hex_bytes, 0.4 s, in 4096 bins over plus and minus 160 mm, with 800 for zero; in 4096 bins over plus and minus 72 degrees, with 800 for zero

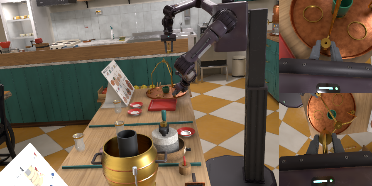R 189 324 1989, -1 100 0, -99 -1 14, 32. L 202 617 1859, -45 71 54, 76 -1 65, 24. Base. Camera 651, -3 30 95, 100 10 0

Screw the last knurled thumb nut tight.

8057FF7FE800800800CD88107CD8125037FDB00E07800800800
